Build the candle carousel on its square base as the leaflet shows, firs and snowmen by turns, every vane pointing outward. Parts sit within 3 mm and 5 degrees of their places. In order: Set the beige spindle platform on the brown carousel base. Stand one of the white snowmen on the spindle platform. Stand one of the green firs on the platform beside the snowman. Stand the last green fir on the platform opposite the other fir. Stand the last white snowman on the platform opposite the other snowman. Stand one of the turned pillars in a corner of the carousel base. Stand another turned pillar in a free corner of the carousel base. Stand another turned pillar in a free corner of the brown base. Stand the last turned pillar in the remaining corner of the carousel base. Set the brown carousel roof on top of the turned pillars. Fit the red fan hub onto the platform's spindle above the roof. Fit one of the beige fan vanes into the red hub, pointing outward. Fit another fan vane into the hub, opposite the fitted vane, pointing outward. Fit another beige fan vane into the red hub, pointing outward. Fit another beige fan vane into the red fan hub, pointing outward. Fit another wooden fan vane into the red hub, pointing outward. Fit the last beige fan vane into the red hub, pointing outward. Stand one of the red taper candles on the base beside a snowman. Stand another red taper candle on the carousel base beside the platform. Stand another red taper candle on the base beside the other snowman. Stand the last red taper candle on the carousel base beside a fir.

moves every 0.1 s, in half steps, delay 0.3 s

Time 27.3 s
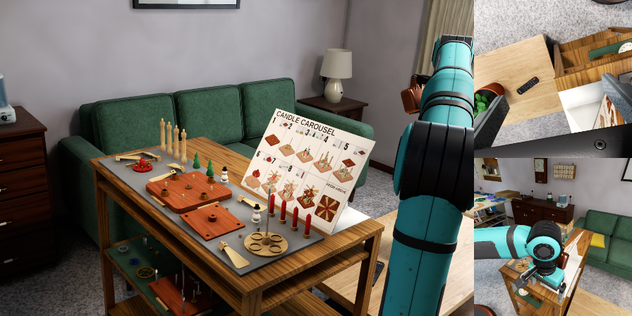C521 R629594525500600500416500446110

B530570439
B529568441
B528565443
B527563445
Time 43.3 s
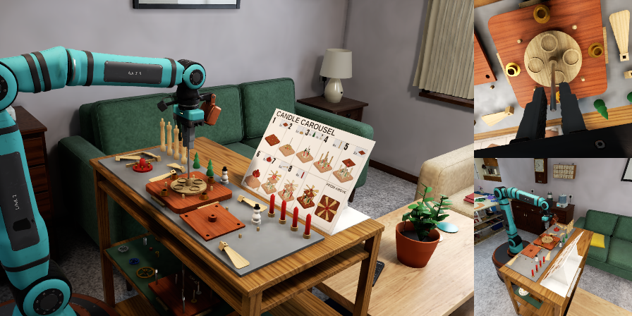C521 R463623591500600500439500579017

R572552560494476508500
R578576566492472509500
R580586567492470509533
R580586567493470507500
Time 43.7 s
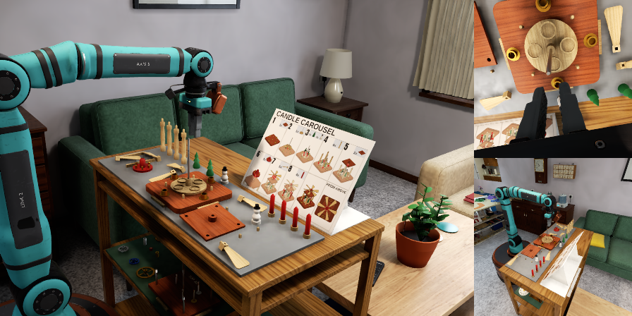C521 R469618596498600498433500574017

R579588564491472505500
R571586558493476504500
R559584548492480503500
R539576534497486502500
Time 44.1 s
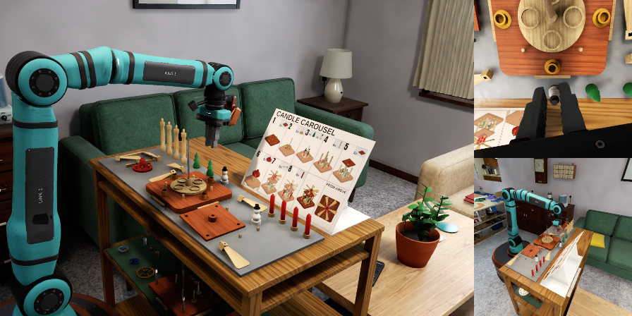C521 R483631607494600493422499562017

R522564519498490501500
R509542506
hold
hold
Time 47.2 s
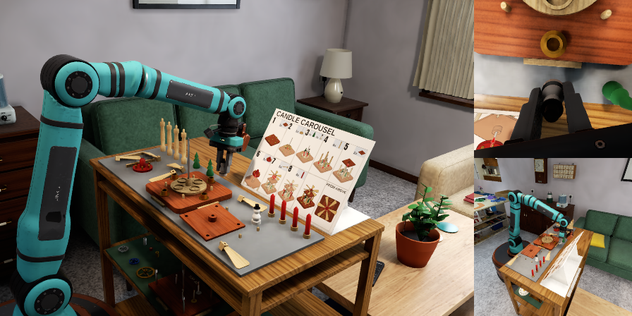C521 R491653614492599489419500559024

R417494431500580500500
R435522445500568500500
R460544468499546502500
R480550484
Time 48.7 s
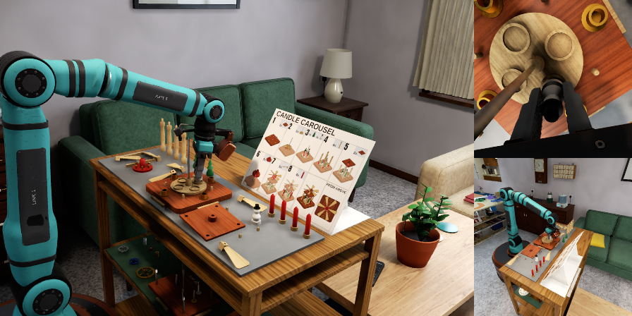C521 R471652597486599497476500597024

R498512500
R499516498
R499518498
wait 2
R500504500
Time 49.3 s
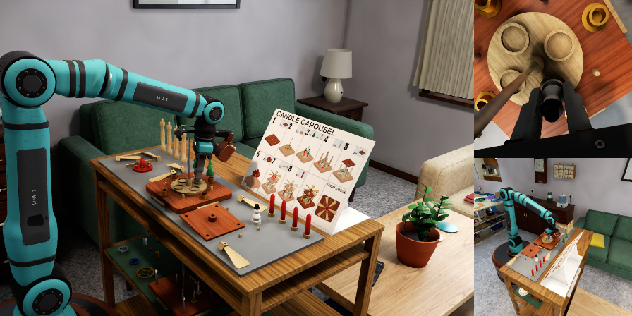C521 R471654597486599497476500597024

hold
hold
hold
hold
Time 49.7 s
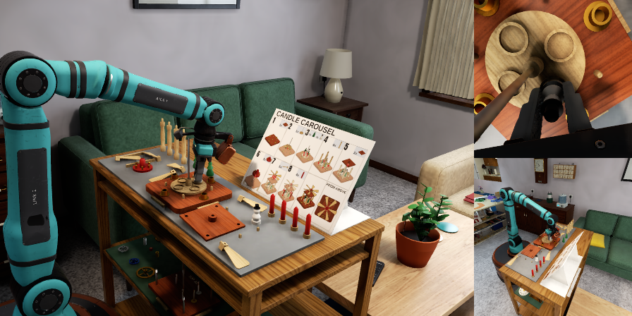C521 R471655597486599497476500597024

R498500500500500498511
hold
hold
hold
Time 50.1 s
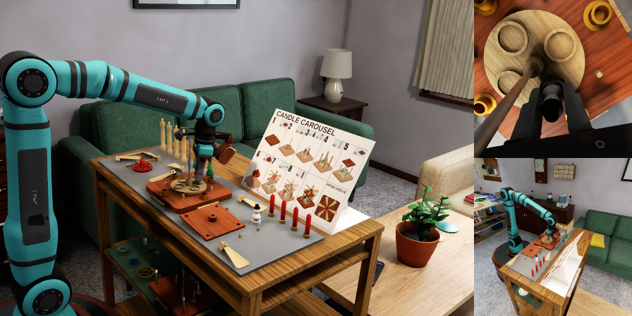C521 R471655597486599497476500597024

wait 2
R499484498
R499466498
R498436500
R499416504
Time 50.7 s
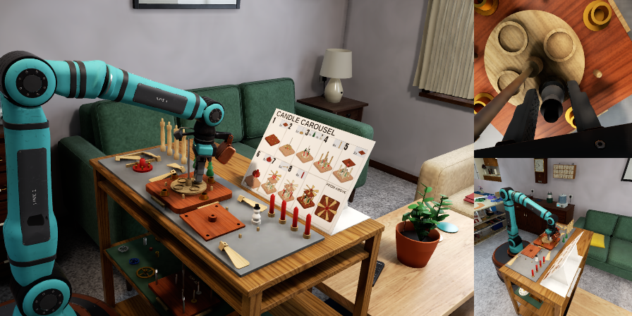C521 R471655597487599497476500597035

R503412521500490500500
R509426546500480502500
R517458579500466502500
R524488607499456502500
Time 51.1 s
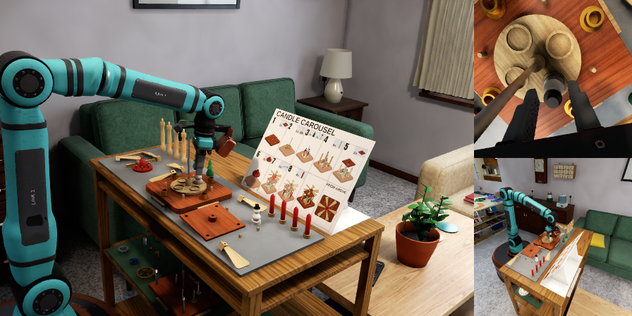C521 R471647597487599497476500597035

R527510621500448500500
R528520626500446500513
R526528618500450500500
R522534602500456500500
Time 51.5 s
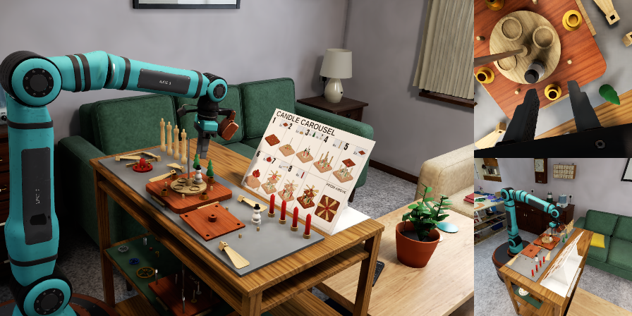C521 R473638607487599495462500593035

R516542570500470500500
R509544540500482500500
R502534515
R499520504
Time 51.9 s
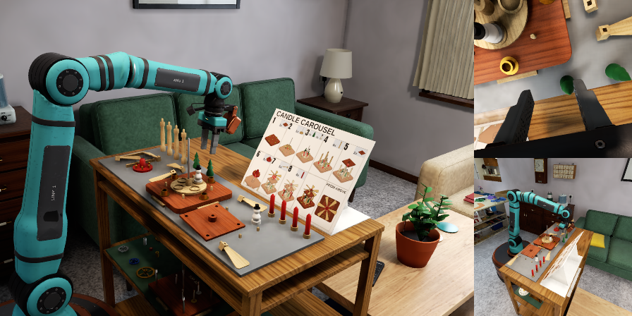C521 R478642627489599491437500578048

hold
hold
hold
hold
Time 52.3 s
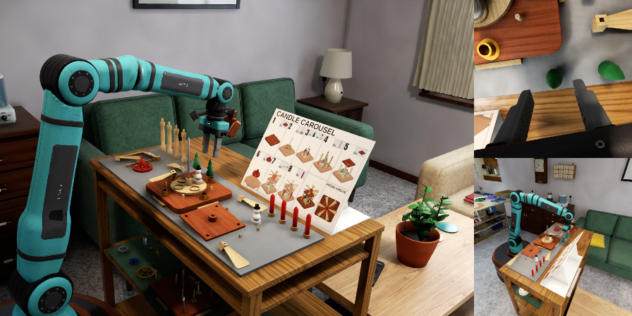C521 R479647632490599489431501573048

R500514497503498500500
R500528497
R500546497
R500558497
R500566497
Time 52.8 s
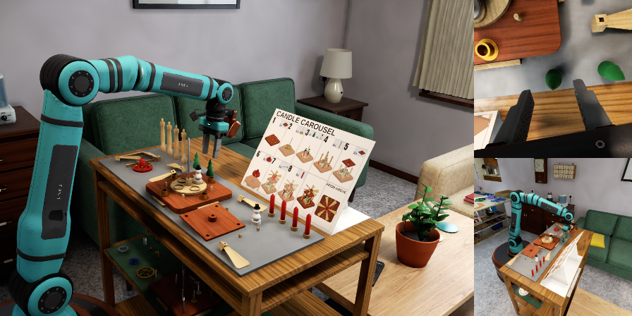C521 R479648632490599490431500573048

R500564497
R499550499
R499536499
hold
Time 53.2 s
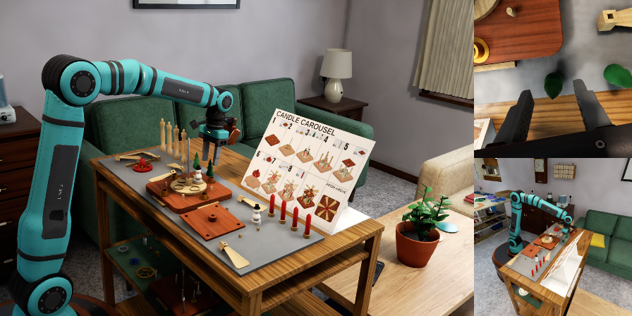C521 R479656632490599491431500572048

hold
hold
R499502499500500500467
hold
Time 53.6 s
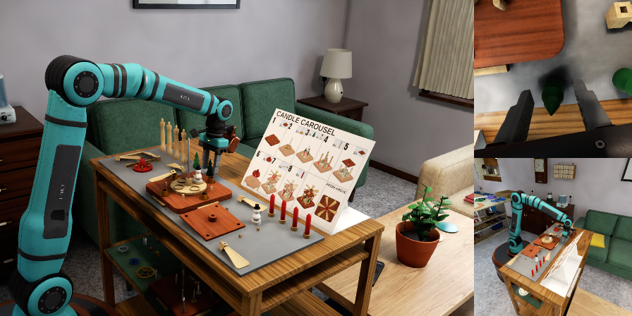C521 R479663632490599491431500572048

hold
hold
hold
hold
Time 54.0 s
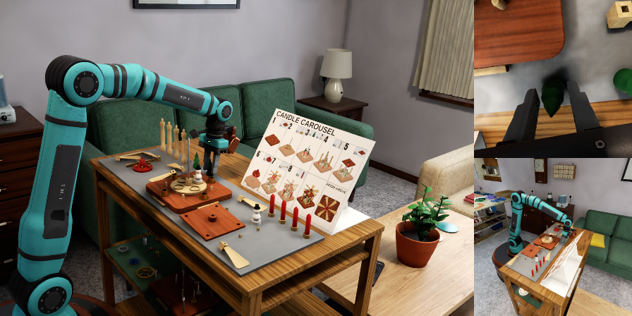C521 R479663632490599491431500572024

R499482499
R497462497500498500500
R490434487501488499500
R480416472501472499500
R463416447500450500500
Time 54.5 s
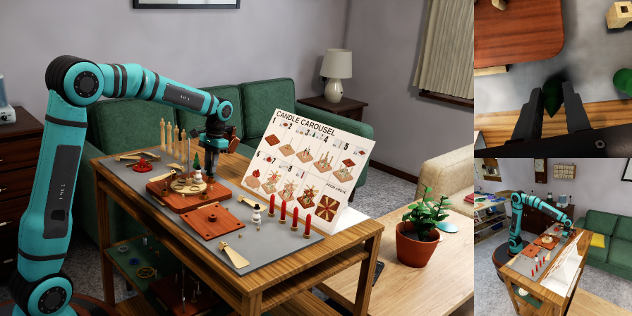C521 R479662632490599490431500572023

R449428425500430500500
R440450404498418501500
R434466393500414500500
R433478388500412500500
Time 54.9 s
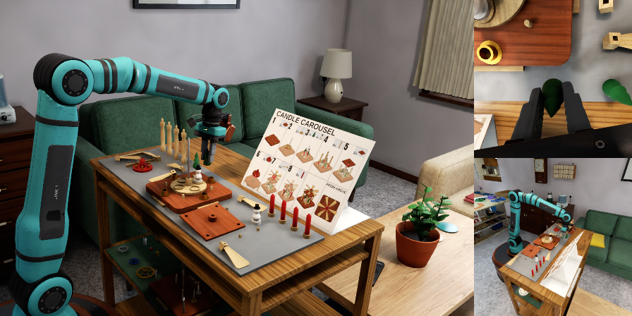C521 R475650627492599489420500559023

R436488391500414500500
R442506406500420500500
R455528424498430500500
R469546451498452500500
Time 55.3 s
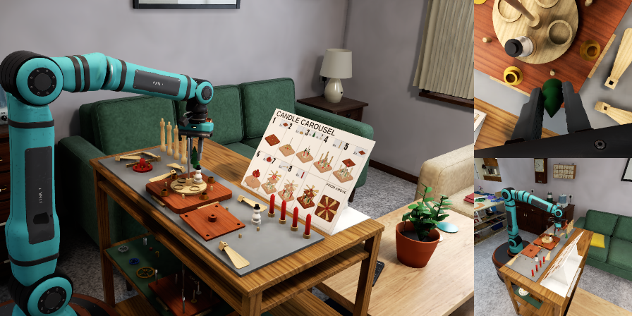C521 R465644611498599487401500515023

R483552474
R494540491500490500500
R498526498
hold
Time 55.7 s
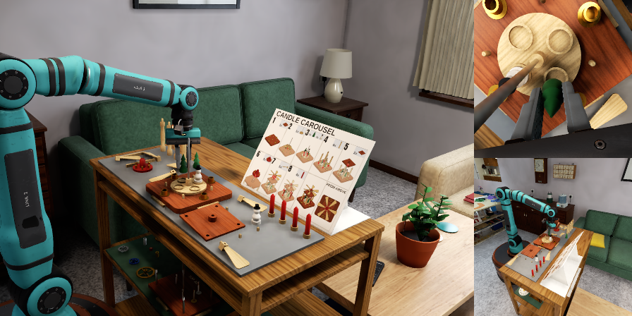C521 R458648599503599487402500479023

R499506498
hold
hold
hold
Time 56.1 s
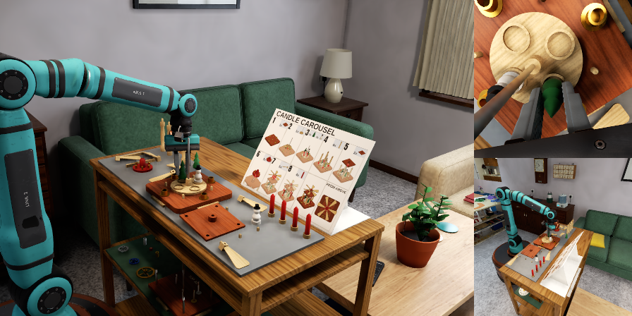C521 R458652599503599487403500476023

R498506500
R498512500
R498516500
R500518500
hold
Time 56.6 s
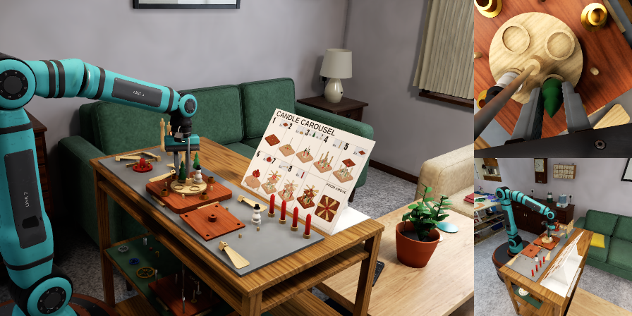C521 R458653599503599487403500476023

hold
R499502498
hold
hold
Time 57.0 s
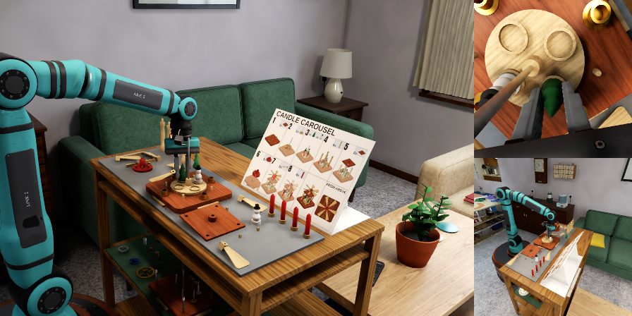C521 R458655599503599487403500476023

R499502498500500500511
hold
hold
hold
hold
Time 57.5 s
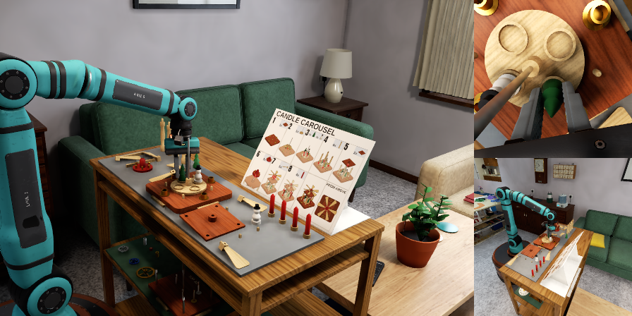C521 R458655599503599487403500476033

R498500500
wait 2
R500484500
R500464498
R499434498
R500414500500502500500
R500412516500516500500
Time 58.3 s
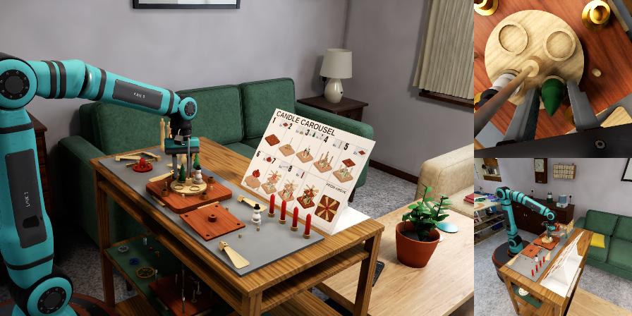C521 R458654599503599487403500476034

R504422536500534500500
R507454561500556500500
R511482579500572500500
R512502589500580500500
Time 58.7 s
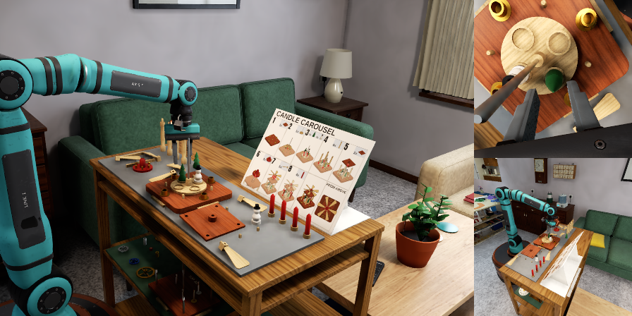C521 R458641600503599487402500480034

R511510594500584500514
R512512593500586500500
R512512596500586500500
R513512596500586500500
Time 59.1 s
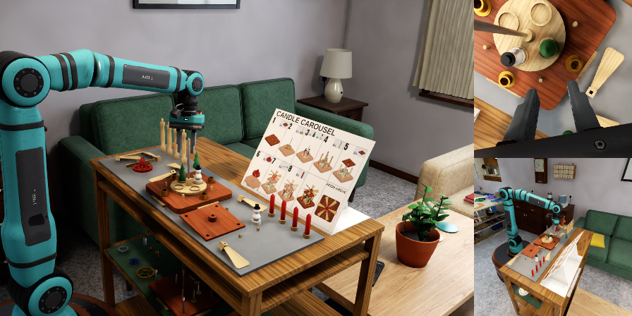C521 R460637612497599487402500519035

R512512595500586500500
R513512596500586500500
R513512596500586500500
R513520591500582500500
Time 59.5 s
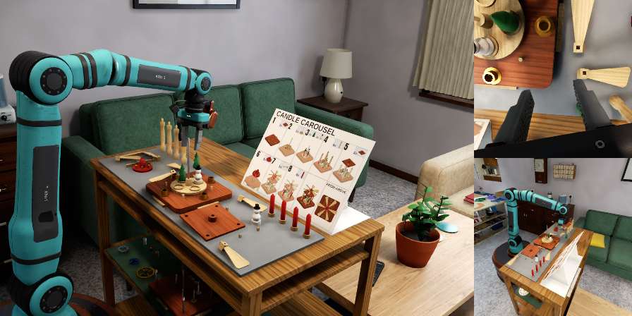C521 R462639628491599489421500562048

R512528581500574500500
R508538558500554500500
R504542534503532499500
R500534515
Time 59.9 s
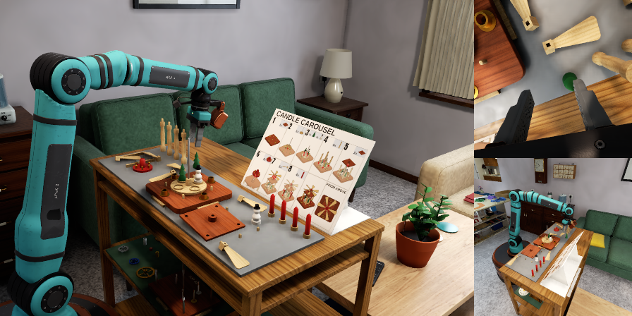C521 R464641643487599493458501591048

hold
R500508500
R500502498500500500500
hold
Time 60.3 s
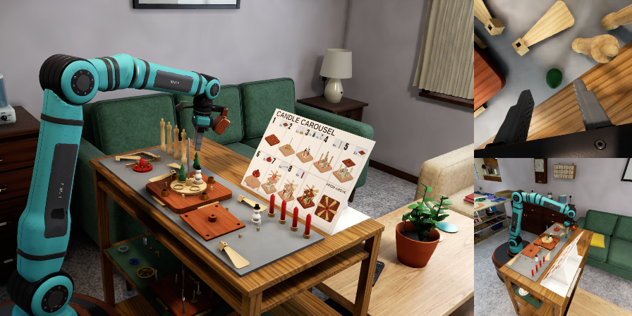C521 R465647649487599497476500597048

hold
R499512496
R499528496
R499548496
R499560496
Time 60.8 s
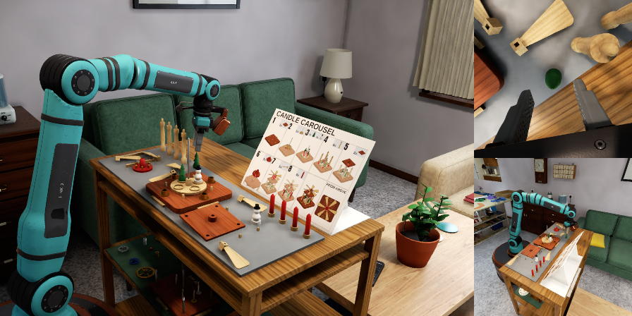C521 R465648649487599497477500597048

R499564498
R499560498
R499550498
R499536498
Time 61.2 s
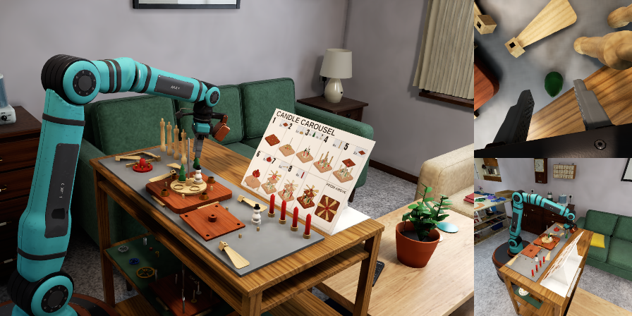C521 R465655649487599496476500597048

R499522498
hold
hold
R500500498500500500467
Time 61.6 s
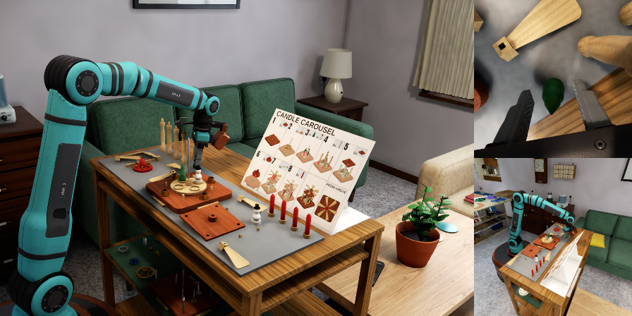C521 R465663649487599496476500597048

hold
hold
hold
hold
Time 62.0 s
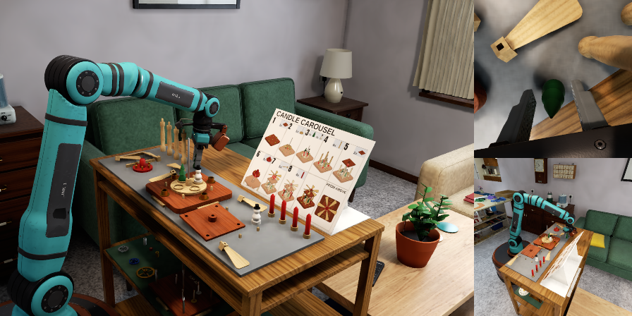C521 R465663649487599496476500597032

hold
R499482498
R501462494500504500500
R510440474500518500500
R521432445500538500500
R535440413500560500500
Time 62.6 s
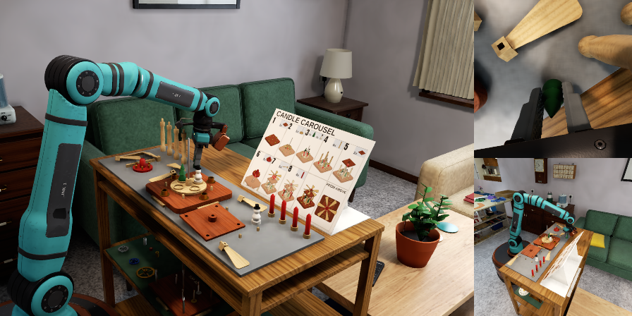C521 R465662649486599496476500597023

R546452388500576500500
R553466373500584500500
R555472368500588500500
R551476366500588500500
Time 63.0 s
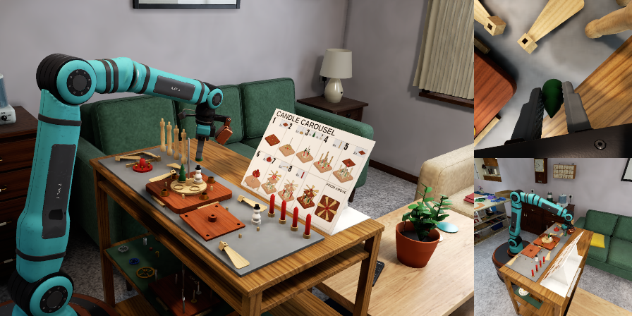C521 R469652641486599500498500600023

R548480363500586500500
R543482362497584499500
R535482361497582499500
R503488365497582500500
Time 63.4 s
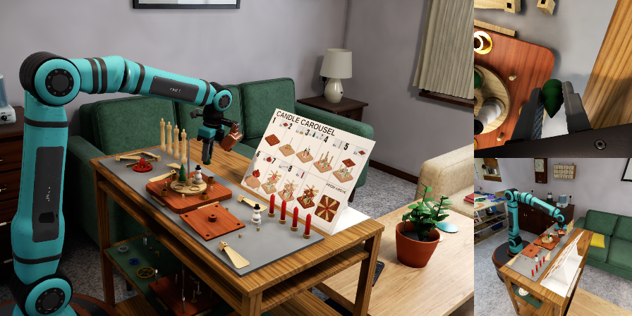C521 R477647620487599507545500589023

R470494373499584499500
R435506394498580499500
R417520418498572499500
R432536449498550499500
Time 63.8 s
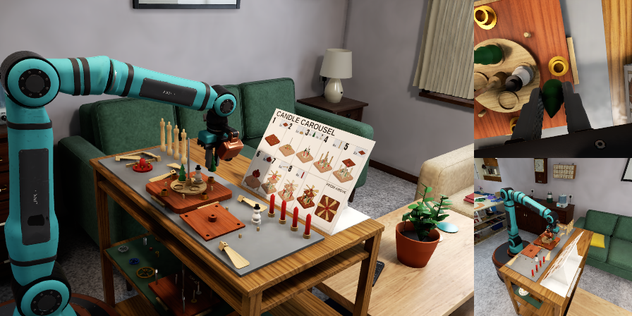C521 R482645598491599512580500559023

R457546473
R482540489500510500500
R495528497
hold
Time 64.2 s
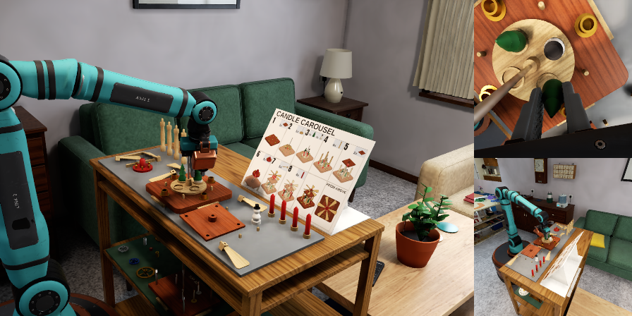C521 R471648585497599514597500525023

hold
R498502500
hold
hold
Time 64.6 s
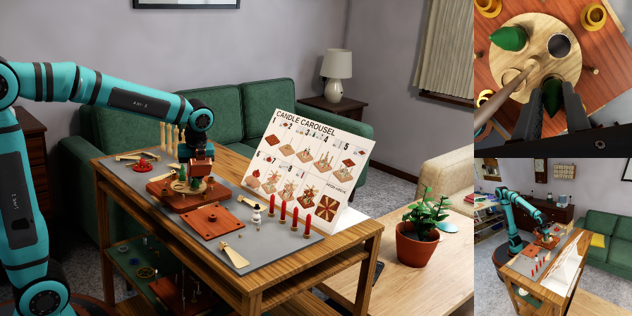C521 R470652584497599514597500523023

R498506500
R498512500
R498516500
R498518500
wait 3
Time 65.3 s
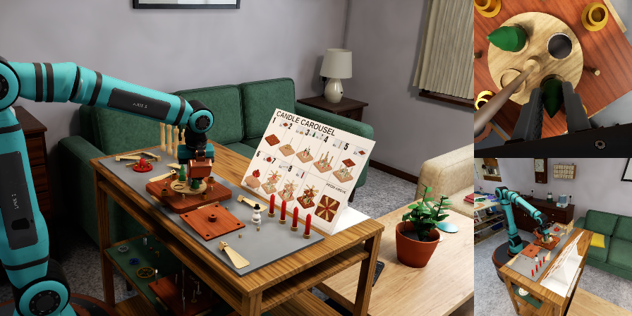C521 R469653584497599514597500523023

hold
R499502498500500500511
hold
hold
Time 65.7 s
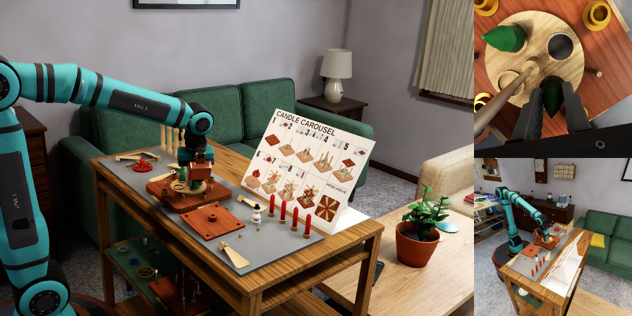C521 R469655584497599514597500523023

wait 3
R498482500
R498462500
R498432500
R501412496
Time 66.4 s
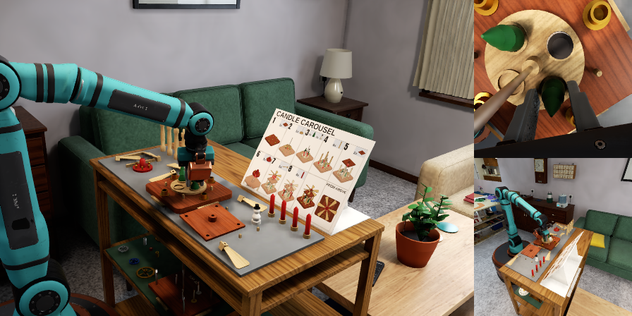C521 R469655584497599514597500523034

R521410482500504500500
R543424465500506500500
R571458443500512500500
R592486428500514500500
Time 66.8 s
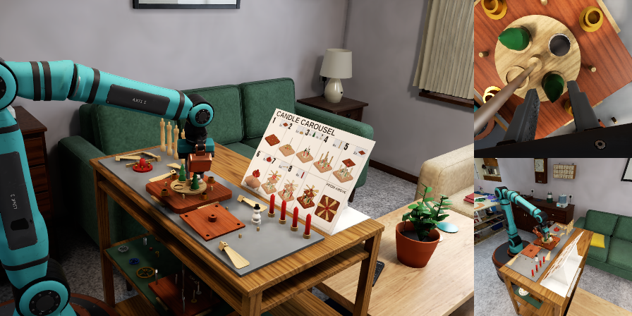C521 R469646584497599514597500523034

R605506418500516500500
R609514415500516500515
R612516413498518500500
R609516412498518500500
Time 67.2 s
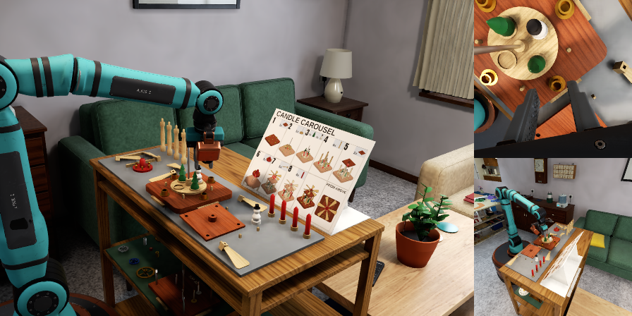C521 R479637577497599514598500518034

R611516412498518498500
R610518414500516498500
R604524421500516498500
R591532430500514500500
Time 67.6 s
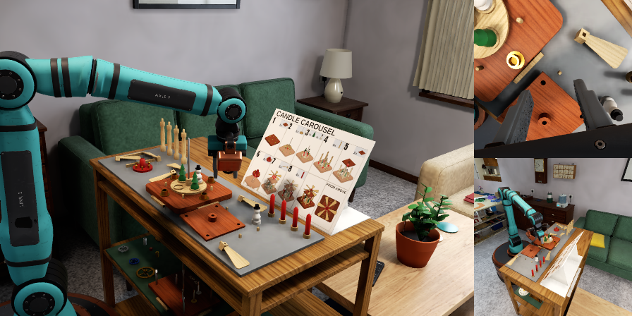C521 R497639564498599514600501509049

R563542449498510500500
R538546470
R514534486498504498500
hold
